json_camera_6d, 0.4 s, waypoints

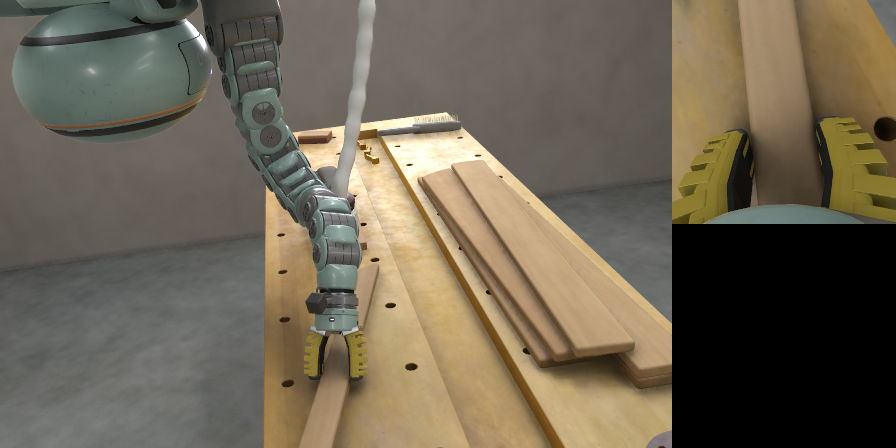R 0 233 1037, -1 98 -18, -98 2 21, 45. Camera 644, -11 -91 -40
{"arm": {"position": [0.000, 0.233, 1.037], "rotation": [-0.206, -0.178, -0.962, -0.978, 0.023, 0.205], "gripper": 0.045}}

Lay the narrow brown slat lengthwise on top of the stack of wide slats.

{"arm": {"position": [0.022, 0.154, 1.023], "rotation": [-0.212, -0.176, -0.961, -0.977, 0.031, 0.210], "gripper": 0.036}}
